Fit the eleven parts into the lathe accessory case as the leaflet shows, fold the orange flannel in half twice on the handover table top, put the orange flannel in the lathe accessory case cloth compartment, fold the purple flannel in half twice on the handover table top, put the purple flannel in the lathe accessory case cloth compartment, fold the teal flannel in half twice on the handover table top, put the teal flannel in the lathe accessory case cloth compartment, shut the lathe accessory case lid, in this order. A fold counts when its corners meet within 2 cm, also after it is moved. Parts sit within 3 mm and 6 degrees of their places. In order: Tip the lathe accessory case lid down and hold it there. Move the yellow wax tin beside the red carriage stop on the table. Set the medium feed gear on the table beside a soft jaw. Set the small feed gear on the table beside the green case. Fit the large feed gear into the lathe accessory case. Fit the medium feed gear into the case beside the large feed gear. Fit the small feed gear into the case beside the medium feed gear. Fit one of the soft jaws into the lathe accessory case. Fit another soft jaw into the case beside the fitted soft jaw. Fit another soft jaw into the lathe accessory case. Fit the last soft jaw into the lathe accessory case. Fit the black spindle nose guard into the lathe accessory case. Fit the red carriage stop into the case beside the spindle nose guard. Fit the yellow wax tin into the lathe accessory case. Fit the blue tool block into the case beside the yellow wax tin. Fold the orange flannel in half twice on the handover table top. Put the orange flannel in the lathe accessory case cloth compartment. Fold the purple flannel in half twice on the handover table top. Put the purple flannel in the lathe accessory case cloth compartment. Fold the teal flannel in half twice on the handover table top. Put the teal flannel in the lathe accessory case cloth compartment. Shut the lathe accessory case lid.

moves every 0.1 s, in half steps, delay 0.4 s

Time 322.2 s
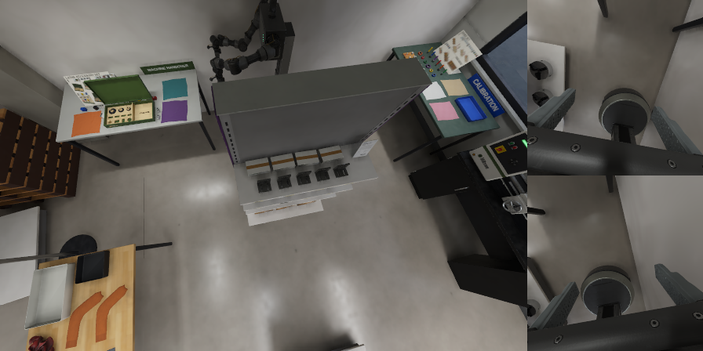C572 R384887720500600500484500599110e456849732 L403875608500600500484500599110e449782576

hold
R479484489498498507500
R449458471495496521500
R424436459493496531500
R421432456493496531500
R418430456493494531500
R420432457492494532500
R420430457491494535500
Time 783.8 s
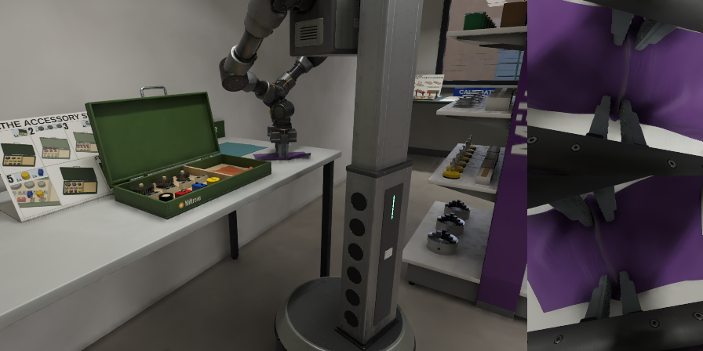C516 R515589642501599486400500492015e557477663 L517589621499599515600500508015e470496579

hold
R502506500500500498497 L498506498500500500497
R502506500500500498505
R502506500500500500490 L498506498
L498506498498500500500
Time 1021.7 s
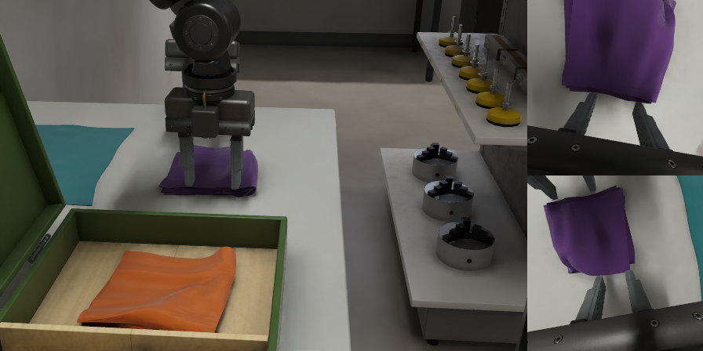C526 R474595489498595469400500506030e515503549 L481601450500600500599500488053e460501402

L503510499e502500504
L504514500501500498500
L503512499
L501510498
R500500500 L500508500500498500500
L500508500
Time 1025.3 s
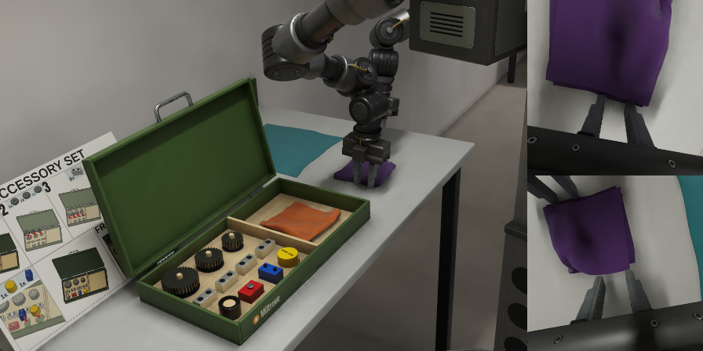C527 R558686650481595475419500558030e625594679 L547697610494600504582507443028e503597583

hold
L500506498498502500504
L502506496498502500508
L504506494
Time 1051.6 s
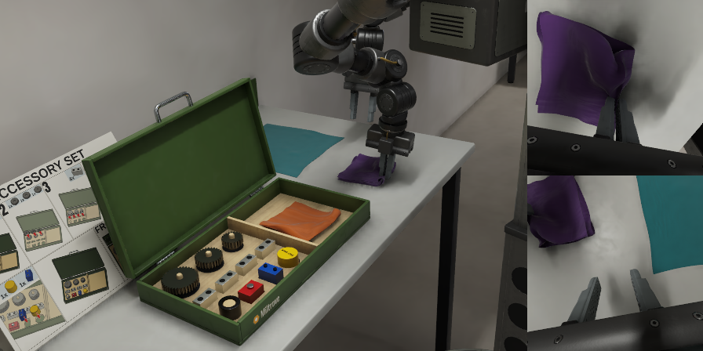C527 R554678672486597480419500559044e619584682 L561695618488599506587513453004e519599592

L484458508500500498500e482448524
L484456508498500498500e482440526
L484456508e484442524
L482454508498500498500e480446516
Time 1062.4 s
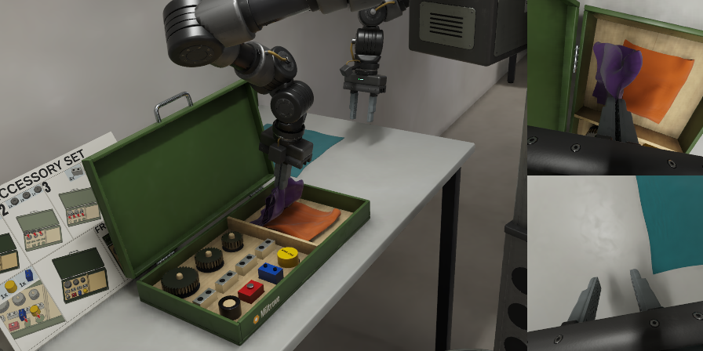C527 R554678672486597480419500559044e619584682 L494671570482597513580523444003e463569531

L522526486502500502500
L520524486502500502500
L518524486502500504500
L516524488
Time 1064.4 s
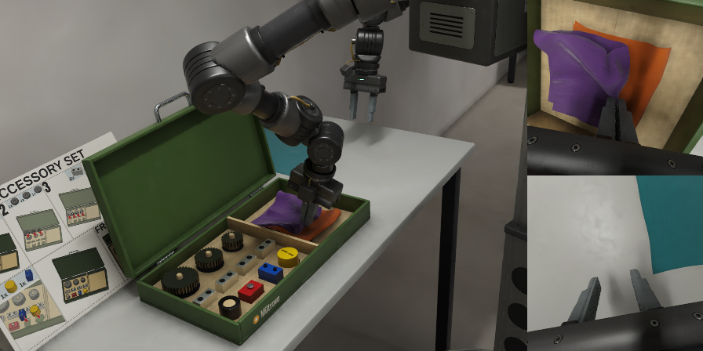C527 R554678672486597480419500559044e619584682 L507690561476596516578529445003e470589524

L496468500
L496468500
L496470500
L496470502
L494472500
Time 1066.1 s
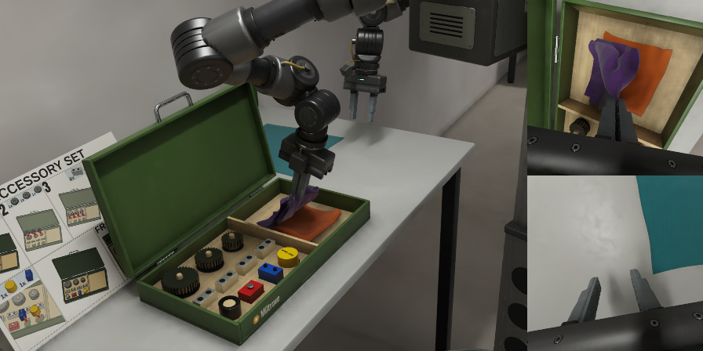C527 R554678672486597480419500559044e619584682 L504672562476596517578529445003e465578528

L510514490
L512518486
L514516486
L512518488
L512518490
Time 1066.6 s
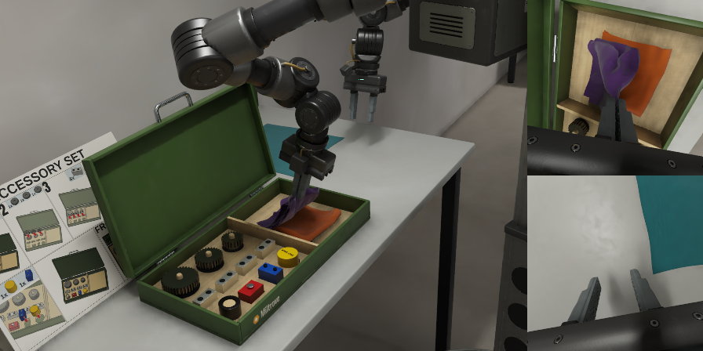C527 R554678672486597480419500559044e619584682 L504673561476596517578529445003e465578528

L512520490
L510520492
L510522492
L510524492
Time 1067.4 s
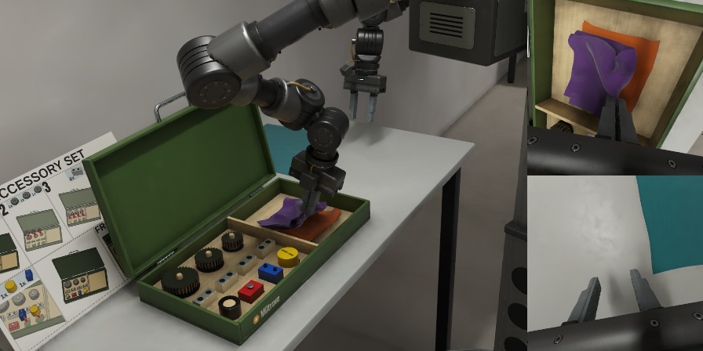C527 R554678672486597480419500559044e619584682 L509682557476596516578529445003e468585522

L504514498
L504516498
L504516498
L504514498
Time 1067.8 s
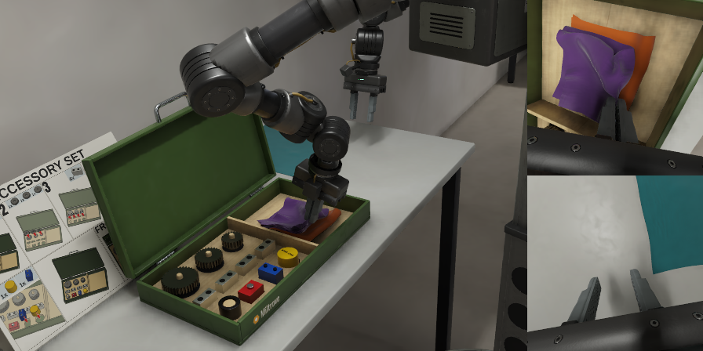C527 R554678672486597480419500559044e619584682 L510686555476596516578529445003e469588519

hold
hold
hold
L500500500
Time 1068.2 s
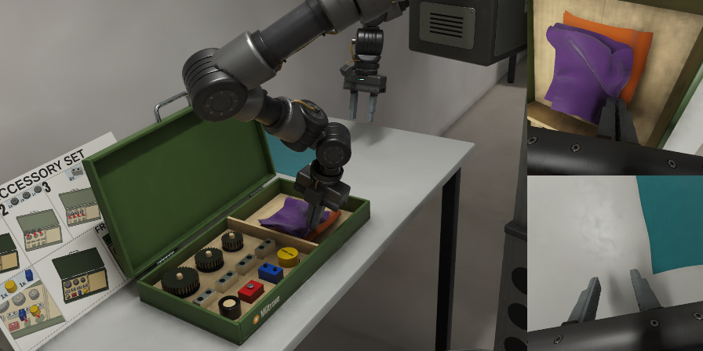C527 R554678672486597480419500559044e619584682 L510689555476596517578529445003e470590518

L502500500500500498510
L504500498498500496506
L504500496496500494507
L506500496494500494500
L506500496494500494514
L506500496496500494500
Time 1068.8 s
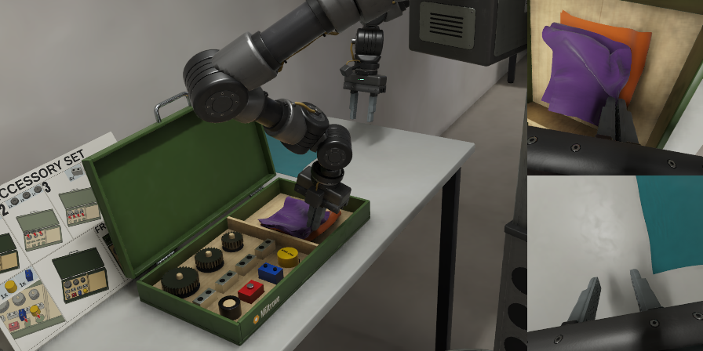C527 R554678672486597480419500559044e619584682 L511690555476596517578529445008e471590517

L504498496
L504496496498500496500
L502488498
L498480500500500498500
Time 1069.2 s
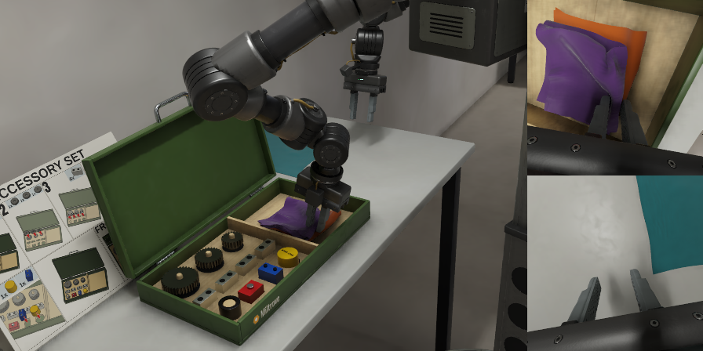C527 R554678672486597480419500559044e619584682 L512690554480597513580524444024e470590519

L496472502502500498500
L496466500
L496464502504502498500
L492466502504502498500
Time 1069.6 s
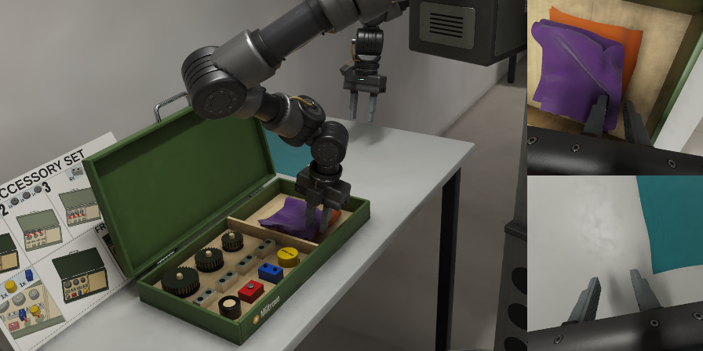C527 R554678672486597480419500559044e619584682 L512689553483598512580521444024e470589519

L484474504504502494506
L474482508508502490500
L464490512510504488509e492458436
L458492514512504486500
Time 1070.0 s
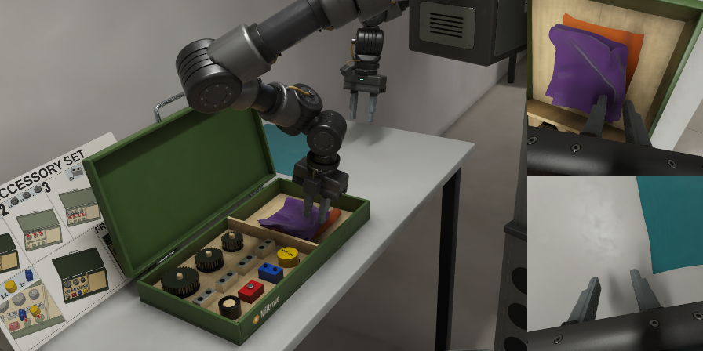C527 R554678672486597480419500559044e619584682 L512683554484598514580521444024e468585517

L456492516514504484504
L454494518514504484500
L456494518512504484505
L454494518512504484500
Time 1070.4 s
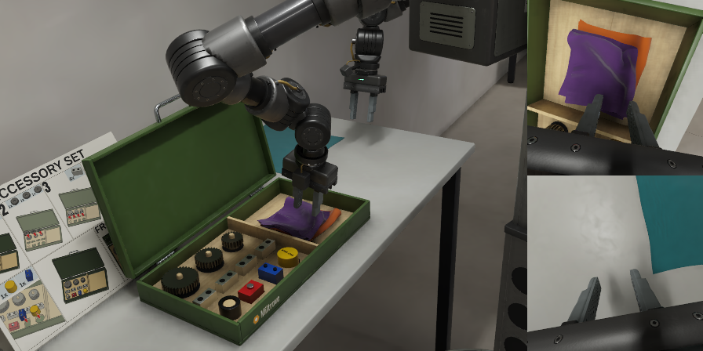C527 R554678672486597480419500559044e619584682 L507679555490598519580519443036e466578508

L456496516512504484505
L458498514512504484500
L462500512512502486500
L470504510510502488500
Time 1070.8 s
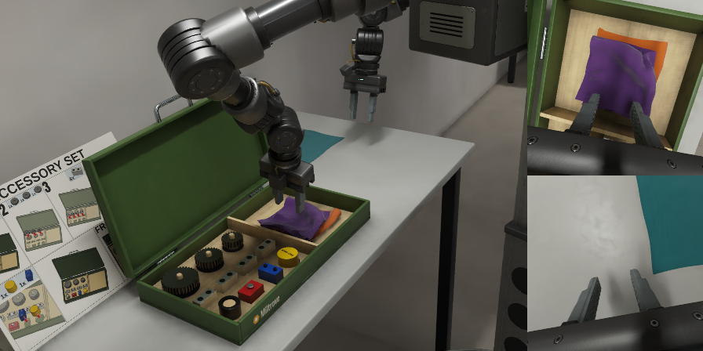C527 R554678672486597480419500559044e619584682 L498677559502596527581515442045e466571498

L476508508508502490500
L480510508506500492500
L484508506506500494500
hold
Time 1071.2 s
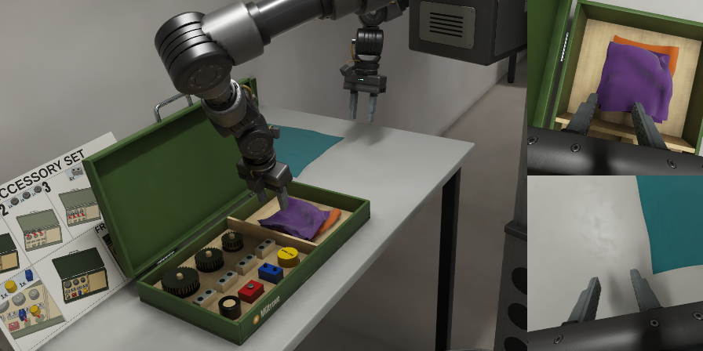C527 R554678672486597480419500559044e619584682 L489677562513593535580511442050e466568494

hold
L500500500
hold
L502502496496500502503
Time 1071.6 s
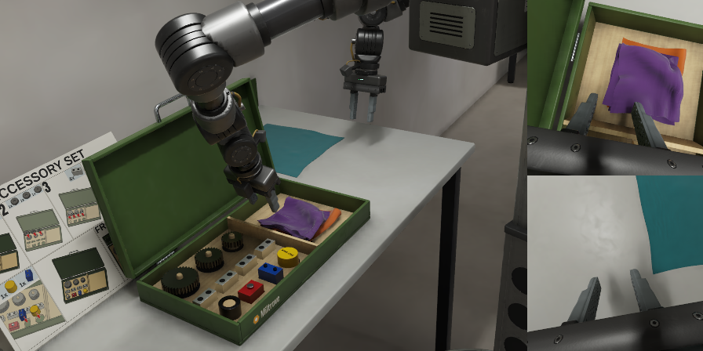C527 R554678672486597480419500559044e619584682 L484679563519590540581509441050e467569494

L506502488488498506500
L510504482482496508503
L512506480480496508500
L510506480480498508500
L510506480478498510500
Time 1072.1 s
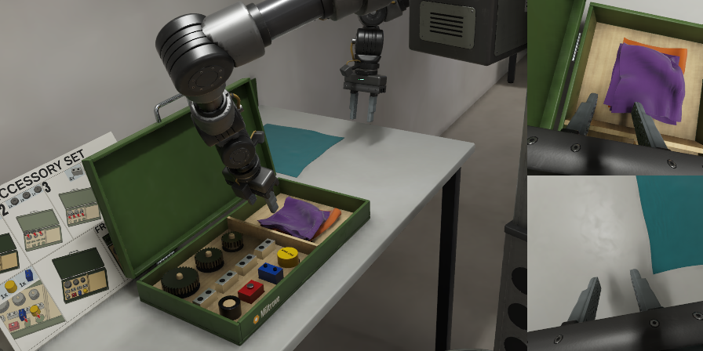C527 R554678672486597480419500559044e619584682 L484679563519590539581508441051e467569494

L510506480478498510504
L510506480480498508500e492502536
L508508482482498508500
L508512488484498508500
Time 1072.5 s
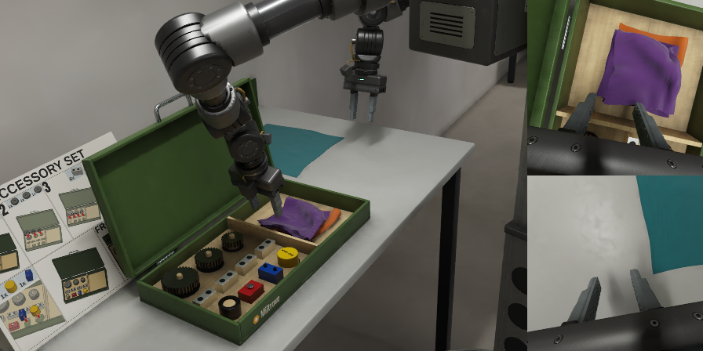C527 R554678672486597480419500559044e619584682 L486680559513595528581505442054e466569497

L506514492484500506500
L504514494486500506500
L502514494488500506500
L504516494488500506500
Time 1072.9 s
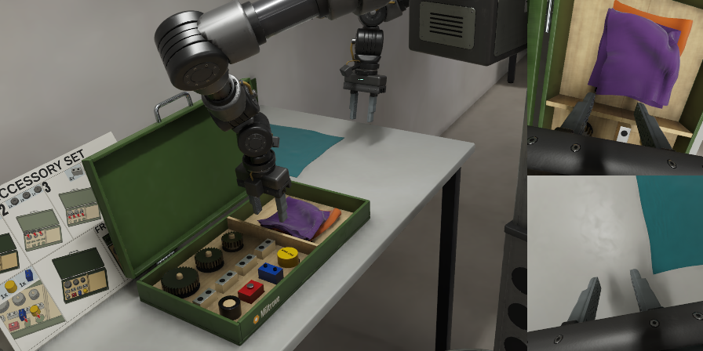C527 R554678672486597480419500559044e619584682 L488681555508599515582503443058e464570504

L502514496490500506500
hold
hold
hold
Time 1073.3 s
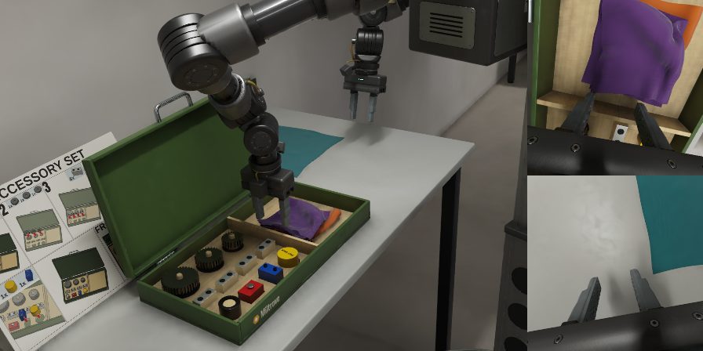C527 R554678672486597480419500559044e619584682 L489684554502600505582501443058e464572510

L504500496500502500509
L508504492500502500514
L508508492500502500500
L506512494500502500500
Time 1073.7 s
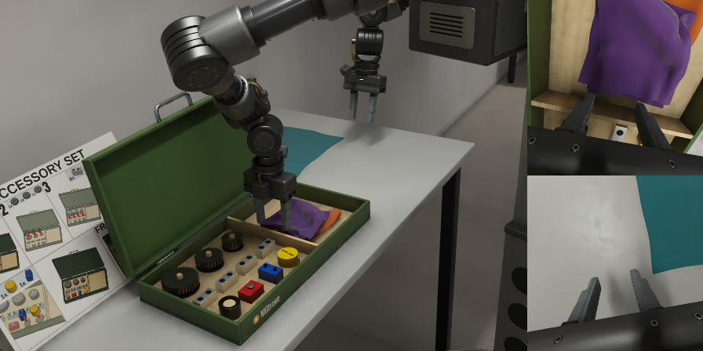C527 R554678672486597480419500559044e619584682 L489686553500600500582500443058e464574514

L504516498
L502518498
L500516500
L500514500
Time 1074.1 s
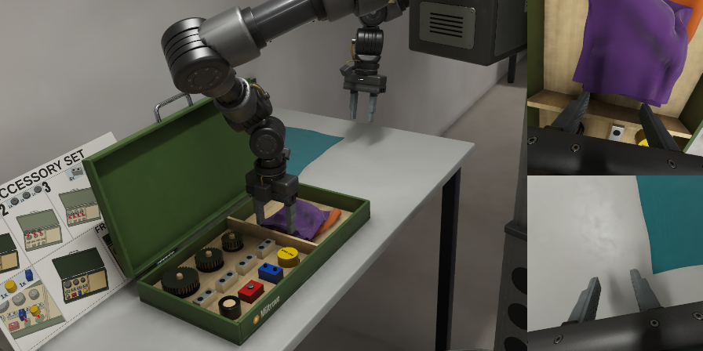C527 R554678672486597480419500559044e619584682 L490687552500600500581500442072e464575514

L500512502
L500508502
L500504500
hold
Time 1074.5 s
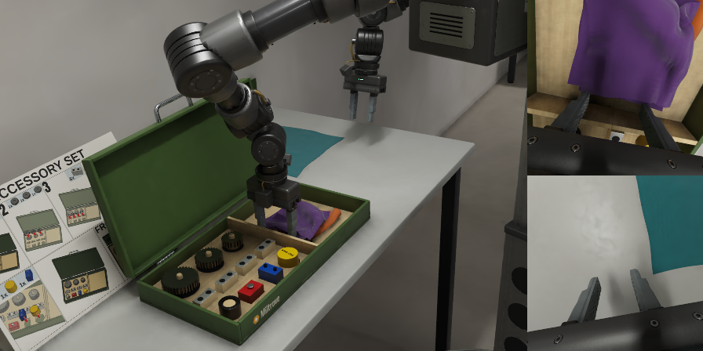C527 R554678672486597480419500559044e619584682 L490691552500600500581500442072e465577514

hold
hold
L500504500500500498500
L500508500
L500510500
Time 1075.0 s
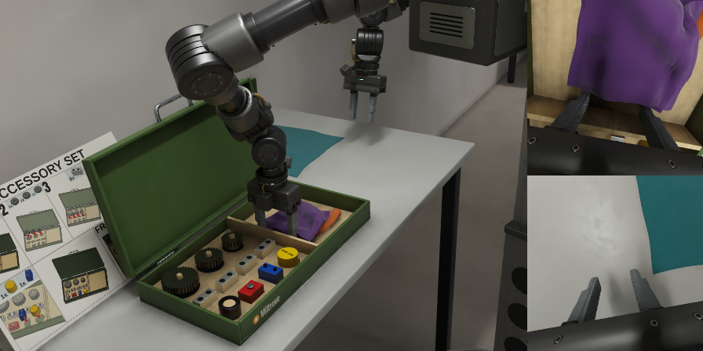C527 R554678672486597480419500559044e619584682 L490692552500600500581500442072e465578515

L502508500498500500500
hold
hold
hold
L500502500
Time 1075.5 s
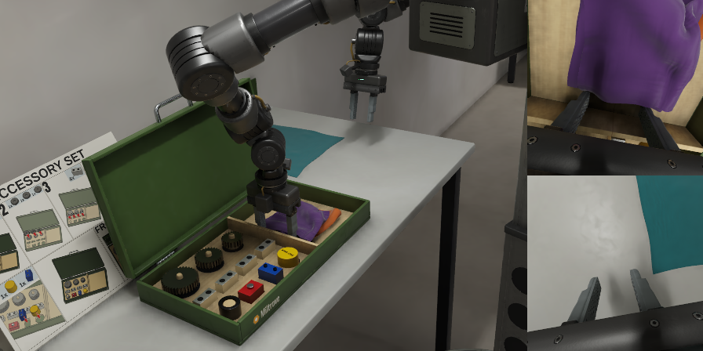C527 R554678672486597480419500559044e619584682 L490693552501600500581500442072e466579515

hold
L500504500
hold
hold
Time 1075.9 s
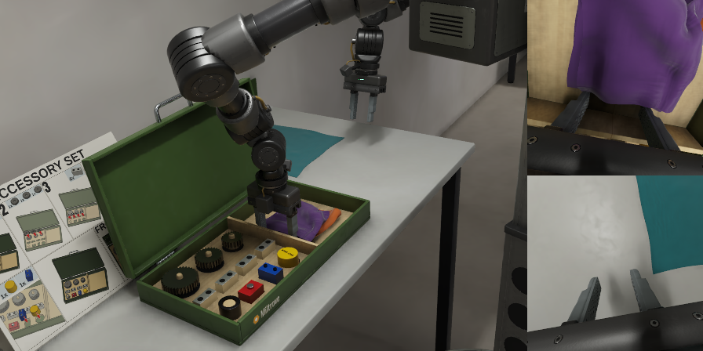C527 R554678672486597480419500559044e619584682 L491694552501600499581499442072e466579516

L500502500
L500502500
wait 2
L500504500
hold
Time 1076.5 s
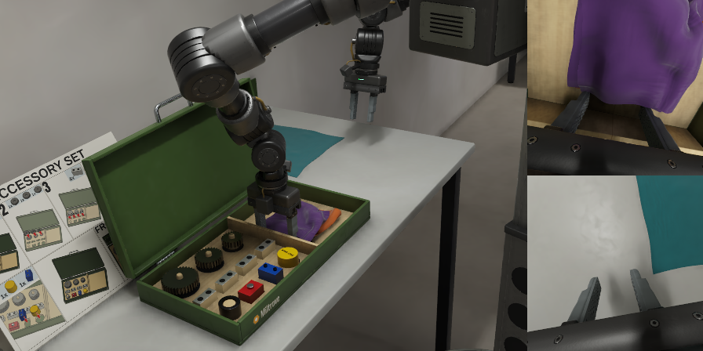C527 R554678672486597480419500559044e619584682 L490695552501600499581499442072e466580516

L500504500
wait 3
L502504498500502500503
L504504498500502498506
L504504496
L504504496500500500503
L506504496
L506504496
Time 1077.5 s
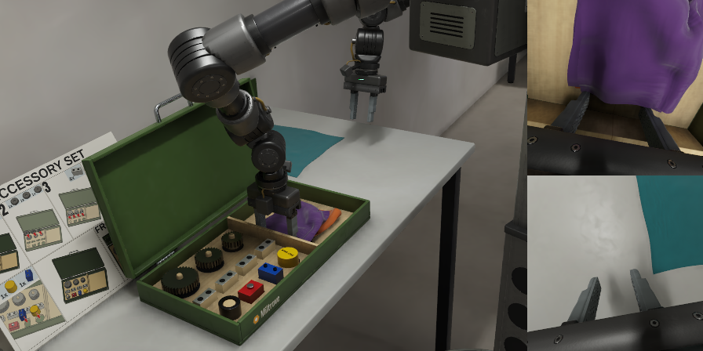C527 R554678672486597480419500559044e619584682 L491695552501600499581499441074e466580516

hold
hold
hold
L502504496498500498504
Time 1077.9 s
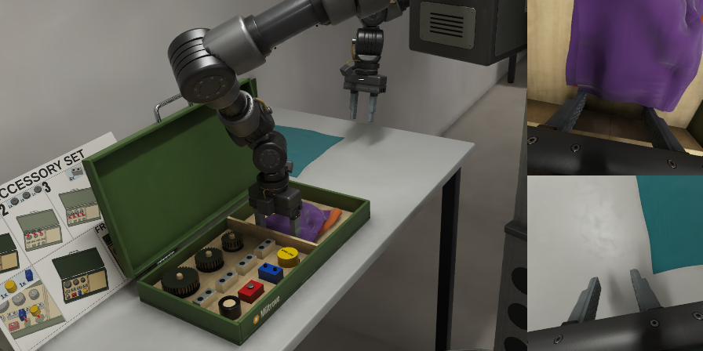C527 R554678672486597480419500559044e619584682 L491695551501600500581499441080e466580515

L504504494498500498507
L504504494
L504504494500502500500
hold
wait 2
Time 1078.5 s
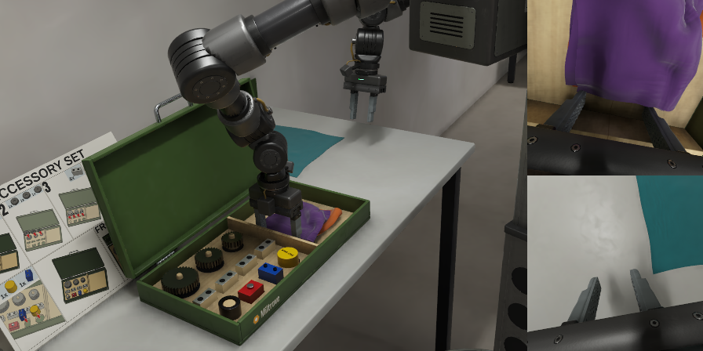C527 R554678672486597480419500559044e619584682 L492695551501600500581499441087e466580515

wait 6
L502504498500498502497
L502502498502498504510
L502502496502500504505
L502504496500500502509
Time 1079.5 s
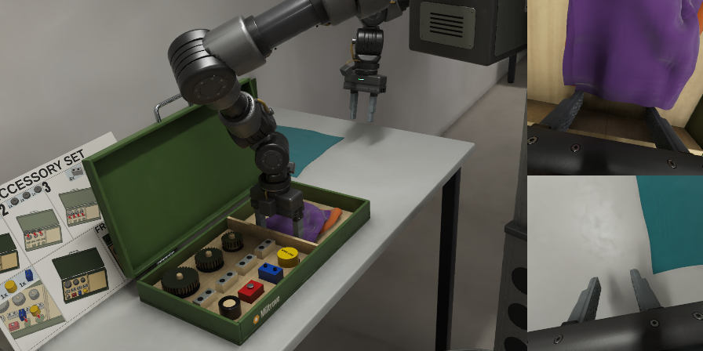C527 R554678672486597480419500559044e619584682 L492695551500600500580500440088e466580514

L502502498500500500500
L504502498
hold
hold
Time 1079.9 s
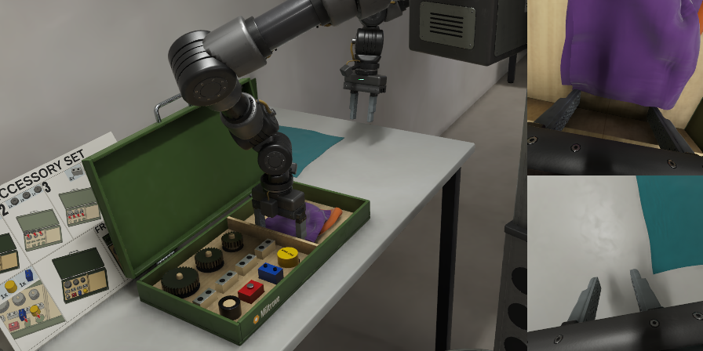C527 R554678672486597480419500559044e619584682 L492695550498600501580502441097e466580514

hold
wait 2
L500494498
L500486498
L498478500498500498500
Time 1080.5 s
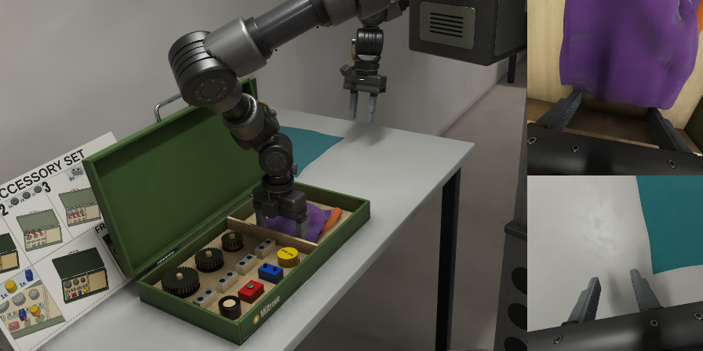C527 R554678672486597480419500559044e619584682 L493695550498600501581502441093e467581513

L498472500e492480502
L498470500e492478500
L500470500
L498472502500500498500
L496474506502500496492
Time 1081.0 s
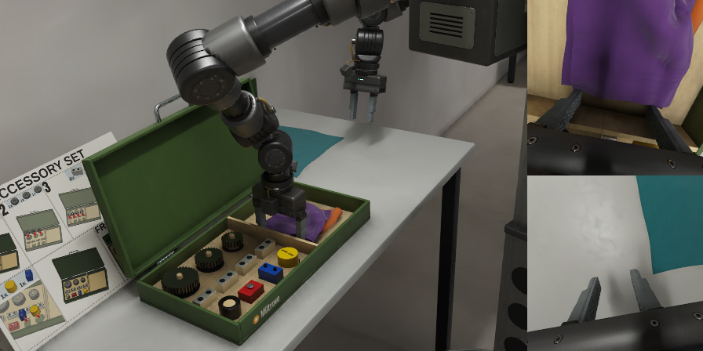C527 R554678672486597480419500559044e619584682 L493693550499600501580502441094e466579513

L492480514508500494500
L486486520514500492483
L482490524518500492500
L480492526520500490492
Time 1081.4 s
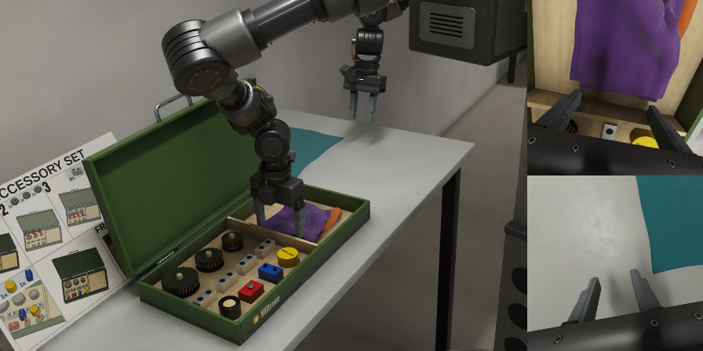C527 R554678672486597480419500559044e619584682 L492687550500600501580501441094e465575512

L480492528520500490500
L478492528520500490491
L480492530520500490500
L480492526520500490500
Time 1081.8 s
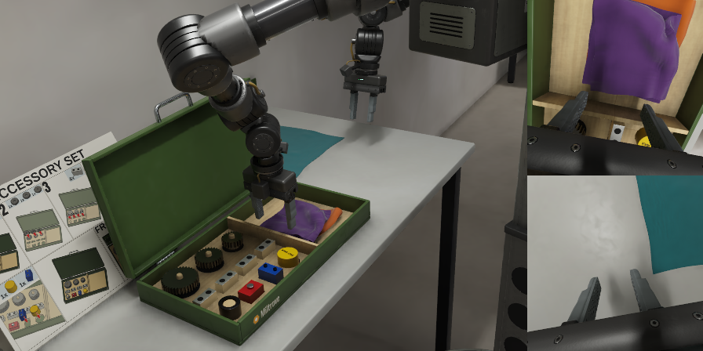C527 R554678672486597480419500559044e619584682 L490683553505600509580502441077e464572506

L488494516
hold
hold
hold
